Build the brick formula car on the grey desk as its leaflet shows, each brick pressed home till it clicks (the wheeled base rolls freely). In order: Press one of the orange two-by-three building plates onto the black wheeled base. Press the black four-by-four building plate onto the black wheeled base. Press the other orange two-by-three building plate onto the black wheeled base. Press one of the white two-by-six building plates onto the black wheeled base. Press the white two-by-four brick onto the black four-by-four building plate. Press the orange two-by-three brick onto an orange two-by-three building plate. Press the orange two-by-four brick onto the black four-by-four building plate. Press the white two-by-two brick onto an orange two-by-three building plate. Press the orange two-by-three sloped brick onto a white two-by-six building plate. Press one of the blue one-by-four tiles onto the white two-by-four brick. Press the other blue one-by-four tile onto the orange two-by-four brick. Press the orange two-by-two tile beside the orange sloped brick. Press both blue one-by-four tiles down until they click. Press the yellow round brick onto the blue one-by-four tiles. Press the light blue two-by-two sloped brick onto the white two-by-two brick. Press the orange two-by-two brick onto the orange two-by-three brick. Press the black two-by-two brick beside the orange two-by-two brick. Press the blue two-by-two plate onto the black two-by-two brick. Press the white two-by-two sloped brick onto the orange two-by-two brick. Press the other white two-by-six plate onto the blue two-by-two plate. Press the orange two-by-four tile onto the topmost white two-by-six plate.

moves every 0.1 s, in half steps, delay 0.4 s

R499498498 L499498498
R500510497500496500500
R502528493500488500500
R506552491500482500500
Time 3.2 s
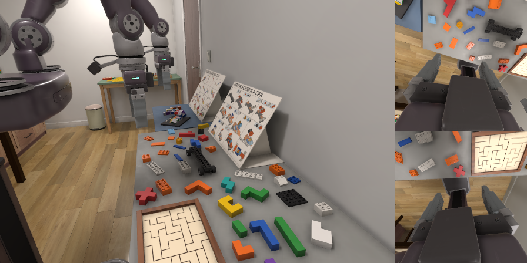C522 R461550391500600500535500407094e437429375 L464546488500600500535500406094e420440466

R512574489500478500500
R514588485500476500500
R514594485502476499500
R514594485502476499500
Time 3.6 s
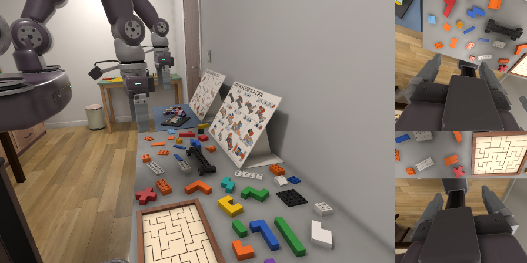C522 R462556390500600500543500410094e442434377 L464546487500600500535500406094e420440466

R512592483500476500500
R512594483502476499500e556590508
R514592485502476499500e554592504
R512576489502478499500e534576502 Le501500502
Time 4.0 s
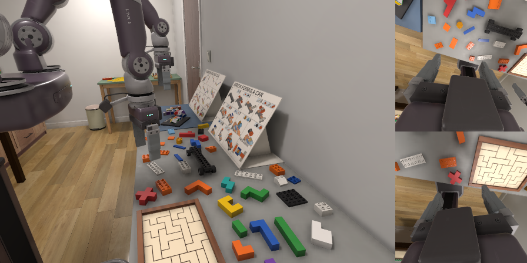C522 R466577387500600500559500419094e456451382 L465546488500600500535500406094e420439466

R508554491500482497500
R504530495500488497500
hold
hold
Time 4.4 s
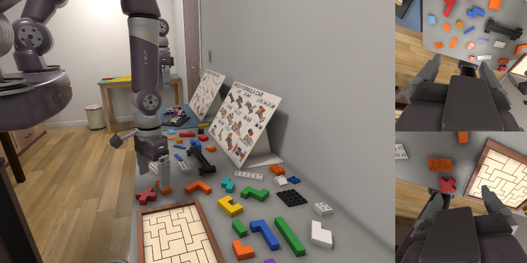C522 R469597384499600500572501431094e467470383 L465546487500600500535500406094e420439466

R499498498500500500500
hold
hold
B502497504
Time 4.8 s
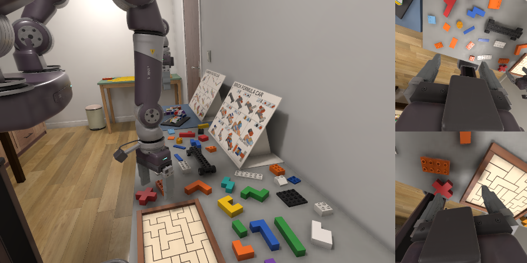C522 R469601383500600500576500435094e468474383 L464546487500600500535500406094e420439466

B507488514
B513477528
B520467542
B526459552
B530452560
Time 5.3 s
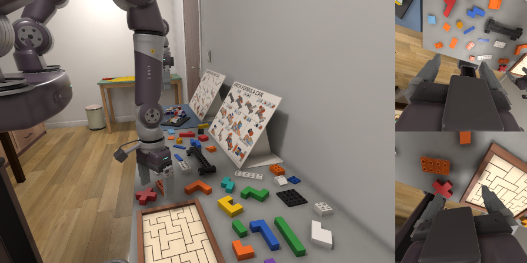C522 R470600384500600500576500435094e470474383 L464546488500600500536500407094e421439465

B533449565
B534448566
B532450564
B529454559
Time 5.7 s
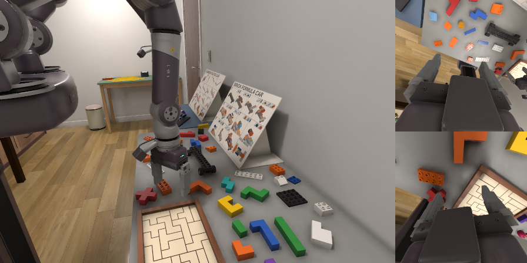C522 R485601386500600500584500446094e487474385 L465546488500600500548500412094e426439459

B525461551
B520469540
B513478528
B506489513
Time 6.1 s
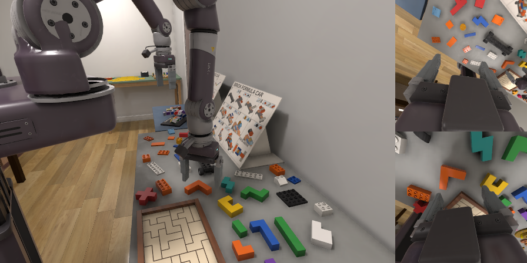C522 R507601393500600500593500464094e507474393 L467546490500600500565500424094e433439454

hold
hold
hold
hold
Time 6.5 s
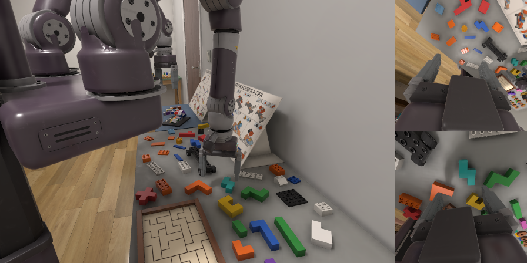C522 R518601399499600500597501475094e516474398 L467546491500600500573500431094e436439451

hold
hold
hold
hold
